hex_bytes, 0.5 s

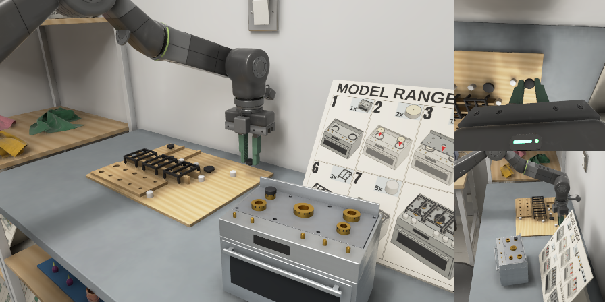R 44 333 807, 0 100 0, 83 0 -55, 21. Base. Camera 393, -1 36 93, 100 4 0

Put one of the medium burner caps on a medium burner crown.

5A1A003A3800800800E50800800800
